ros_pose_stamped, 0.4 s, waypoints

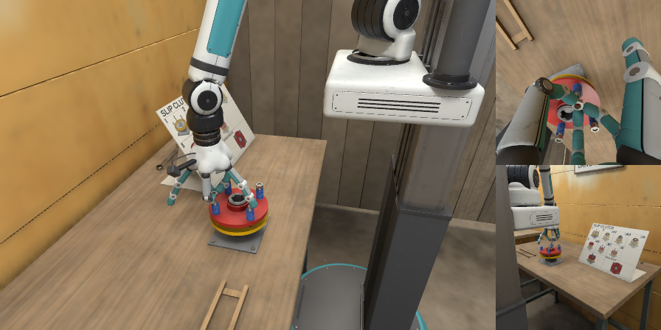R 400 301 138, 0 0 -100, 20 -98 0, 15, tips 0 -16 133, 97 -31 141, 9 12 132, -9 12 133, -98 -31 140. Base. Camera 115 863 591, 28 -81 -51, -95 -30 -4
pose: {position: {x: 0.3998, y: 0.3005, z: 0.1375}, orientation: {x: -0.995, y: -0.101, z: 0.000, w: 0.001}}
gripper: {position: 0.0146}
thumb: {thumb_x: 0.0000, thumb_y: -0.0158, thumb_z: 0.1325}
index: {index_x: 0.0973, index_y: -0.0313, index_z: 0.1407}
middle: {middle_x: 0.0089, middle_y: 0.0118, middle_z: 0.1323}
ring: {ring_x: -0.0093, ring_y: 0.0122, ring_z: 0.1325}
little: {little_x: -0.0980, little_y: -0.0314, little_z: 0.1403}
base: {forward: 0.0000, left: 0.0000, turn_left: 0.000}

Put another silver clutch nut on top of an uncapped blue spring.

pose: {position: {x: 0.3992, y: 0.3012, z: 0.1223}, orientation: {x: -0.995, y: -0.102, z: 0.000, w: 0.001}}
gripper: {position: 0.0005}
thumb: {thumb_x: 0.0000, thumb_y: -0.0134, thumb_z: 0.1311}
index: {index_x: 0.0980, index_y: -0.0315, index_z: 0.1401}
middle: {middle_x: 0.0071, middle_y: 0.0097, middle_z: 0.1304}
ring: {ring_x: -0.0072, ring_y: 0.0097, ring_z: 0.1307}
little: {little_x: -0.0986, little_y: -0.0317, little_z: 0.1400}
